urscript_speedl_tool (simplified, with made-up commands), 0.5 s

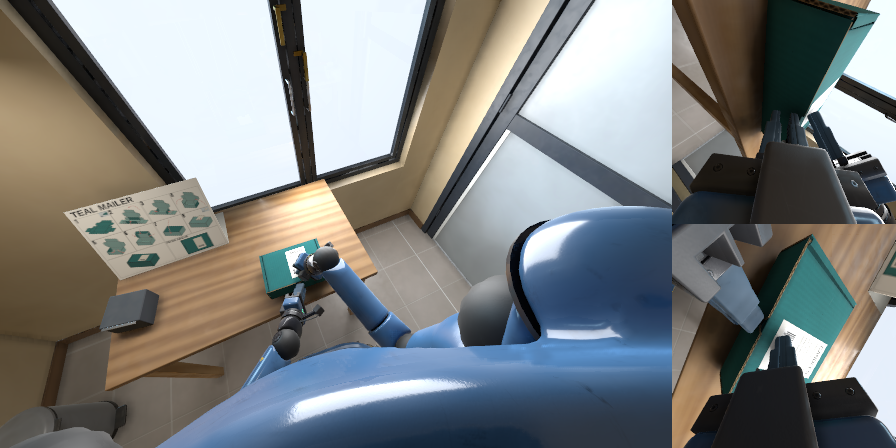R -132 772 330, -46 86 21, -79 -51 35, 0. L -127 800 270, 4 52 85, -20 -83 52, 13. Base. Camera 862, 0 82 57, 100 0 0

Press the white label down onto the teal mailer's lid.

right: speedl(in_tool([-0.073, -0.036, -0.175, 0.00, 0.01, 0.00]), a=5)
right: rq_move(163)
left: speedl(in_tool([0.061, 0.123, -0.115, 0.00, 0.00, 0.00]), a=5)
left: rq_move(152)
set_base([0.000, 0.000, 0.000])
